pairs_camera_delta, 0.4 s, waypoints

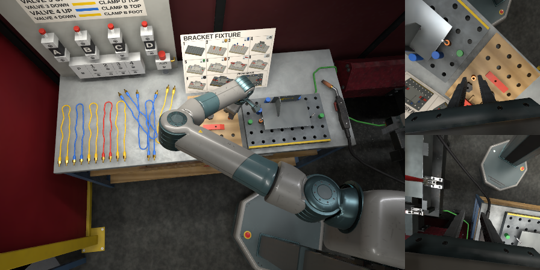R 802 -19 1105, -1 29 96, -99 10 -4, 46. L 145 -101 1214, -2 30 95, -59 77 -25, 33. Base. Camera 1199, 2 -29 -96

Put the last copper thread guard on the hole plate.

R: position x=+0 y=+0 z=+0 | L: position x=-5 y=+4 z=+19 rotation rx=+0.1 ry=+1.1 rz=+3.2 | base forward=+0 left=+0 turn_left=+0.0
